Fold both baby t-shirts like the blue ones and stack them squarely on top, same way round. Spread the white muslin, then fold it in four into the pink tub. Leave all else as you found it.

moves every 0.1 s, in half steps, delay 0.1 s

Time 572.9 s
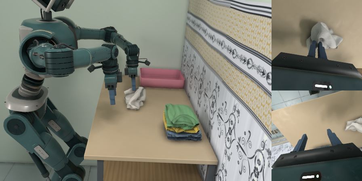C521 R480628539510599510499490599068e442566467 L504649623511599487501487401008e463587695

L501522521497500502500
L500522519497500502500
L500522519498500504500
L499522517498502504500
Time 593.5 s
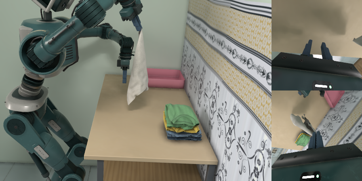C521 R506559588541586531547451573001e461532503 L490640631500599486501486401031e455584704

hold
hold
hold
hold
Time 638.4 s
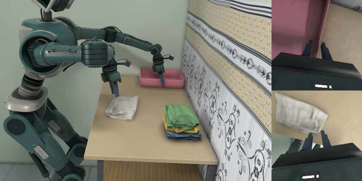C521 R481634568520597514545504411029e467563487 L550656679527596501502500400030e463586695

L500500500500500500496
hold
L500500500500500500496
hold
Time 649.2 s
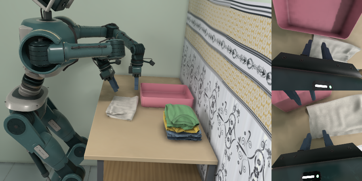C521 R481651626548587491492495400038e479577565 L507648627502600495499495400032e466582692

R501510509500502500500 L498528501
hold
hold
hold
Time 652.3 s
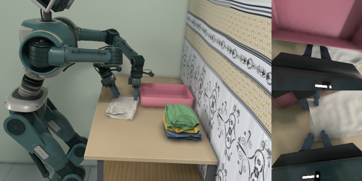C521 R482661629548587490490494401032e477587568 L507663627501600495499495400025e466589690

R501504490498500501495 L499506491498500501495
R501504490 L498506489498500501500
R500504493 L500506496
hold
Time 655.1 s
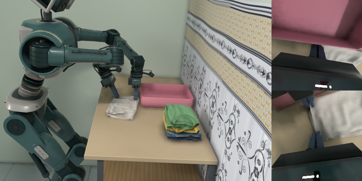C521 R482660625548587489490493401004e479586565 L507662625501600495499495400003e467589689

R500480500 L499480498
R499480498503500501500 L499480498
R498478497 L498476497502502499500
R495476496502500499500 L496474498e503478498
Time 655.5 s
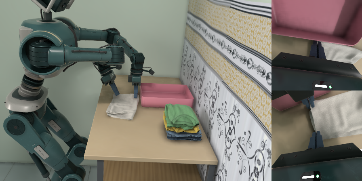C521 R482657625548587490490495401002e479584564 L507659624501600495499495400003e467588689

R495474496503500498500 L494472494503502501500e503476498
R494474494 L493472493501502502500
R493472493503500501500 L492470491
R490468492503500501500 L490468492500502500500
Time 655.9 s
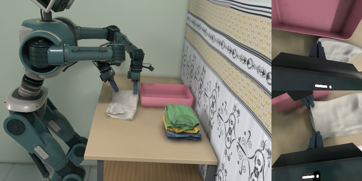C521 R481651624548587492490496401002e480581562 L506653623501600496497496400003e468584689

R490468492503500501500 L489466490502504499500
R490470492503500501500 L491466489
R494480494 L493476493
hold
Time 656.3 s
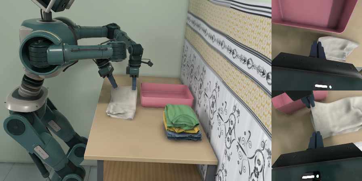C521 R479645622548588494490499400002e481578560 L504646621502600496496496400003e468581689

hold
hold
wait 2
R500486493 L501488490501500502500
R500472484 L500474481
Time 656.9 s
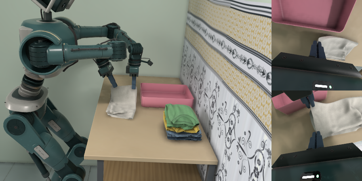C521 R479644622548588494490499400002e481577559 L504645621501600496496496400003e468580689

R501464478499500503500 L500464477499502503500
R499466479 L499464479
R500466481499498503500 L499464479499502503500
R500466481499498503500 L498464482501502502500
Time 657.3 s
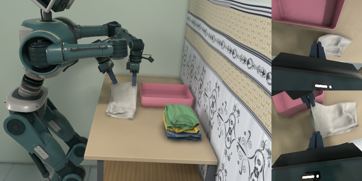C521 R479637618547588494490498400002e482574555 L504638616500600496495496400003e470577685

R500466481 L500464481501502502500
R500466484499500503500 L498466482502502503500
R501464486499500503500 L500464484
R501464486498500504500 L501464486499502503500e505478485
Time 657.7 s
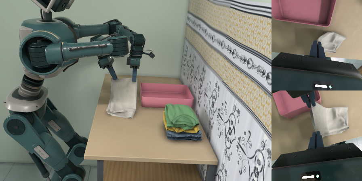C521 R479630615545589494491498400002e483570550 L503630612498600497493497400003e471574682

R501464486 L499464487499502503500
R499462487499498503500 L498462489
R499464487 L498462489501500502500
R500462488501498502500e496466482 L500462488502498503500
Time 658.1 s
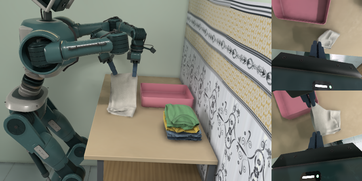C521 R479622612543590494492497400002e483566547 L503623610496600497493497400003e472570679

R500460488502498503500e490450480 L498462489
R500460488502498503500e491454477 L499460491502498503500
R499460491502498503500e495472480 L499458491502498503500
R499460491502498503500 L499460491502498503500
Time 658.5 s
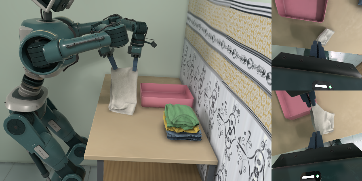C521 R479613609542591496494498400002e482558542 L503614608494600498494498400003e473566676

R499460491500498504500 L499460491502498503500
R499460491500498504500 L499460494502498503500
R499460491502498503500 L500460496502498503500
R499460491502498503500e489470481 L500460496502498503500
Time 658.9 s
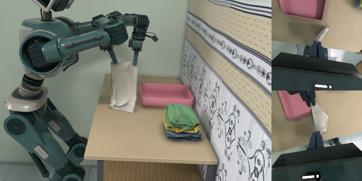C521 R479605607539592497495499400002e481554539 L503606606491600499496499400003e473562672

R500462493501498502500e484458482 L500462496502496503500e497476488
R500462496501496502500e486464485 L499462498501496502500
R500462496499488503500 L500464500499490503500
R501462495498482504500 L502462503497482502500
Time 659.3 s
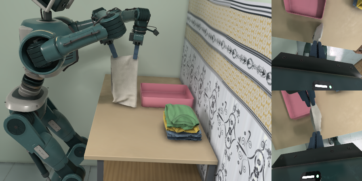C521 R478597606538593499498500400002e478548535 L503598605489599500498500400003e473557670

R504462495497478502500 L504462507497478502500
R507460496497478502500 L505460511497478502500
R510460496497478502500 L506460513497478502500e486470508
R511460495497478502500 L508460516497478502500e481462511
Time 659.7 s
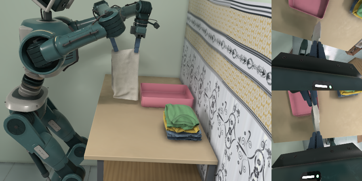C521 R480589605536593503513498401002e477545532 L504589607488599496514497401003e472554670

R512464497496478500500 L509462518497478502500e483470510
R514466496496478500500 L510466520496478500500
R517470497497478502500e491484485 L510470520496478500500
R517472497497478502500e487476482 L513472520497478502500
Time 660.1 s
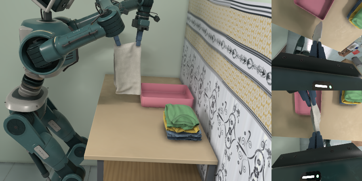C521 R482581604534594506529495404002e477544530 L506582611488599491529495405003e468548673

R516478500498478501500e490484487 L511478519497478502500
R517486501496476500500 L511486522498476501500
R520492502496476500500 L513492520497476499500
R523494503496474498500 L514494522495474496500
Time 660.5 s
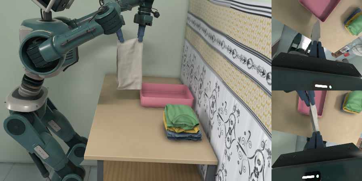C521 R486577604532594509545493411002e475541527 L508578615489599487545493411003e467547675

R525494503495472496500 L516496523493472497500
R528496504494472494500 L517496525493472497500
R532498506495474496500 L518496526495474496500
R535498507495474496500 L518496526495474496500
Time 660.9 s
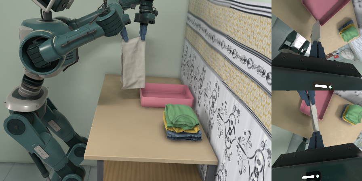C521 R491576605533594512561488421002e476543526 L511577620494598481561489422003e465548680

R536496509495472496500 L519496528495474496500e486496523
R537496510495472496500 L519498528495472496500
R540498511495474496500 L521498527494472494500
R540500511495474496500 L521498527494474494500
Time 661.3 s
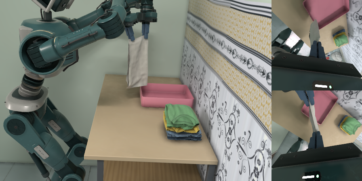C521 R499575607532593515575484435002e477545527 L515576626501597477575484436003e462547685

R537498510495474496500 L518498526495474496500
R536498509494472494500 L517498525495472496500
R536500509496474493500 L516500523495474496500
R535500511497476495500 L515500521497476495500
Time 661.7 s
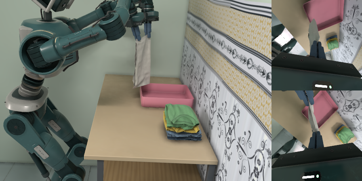C521 R507575609532593517585479452002e478547529 L519576631509596475585479452003e460548689

R535500511497476495500 L515500521499476494500
R535500511498476492500 L515498521498476492500
R533500512498476492500 L514500519496476493500
R533500512499476494500 L514500519499476494500
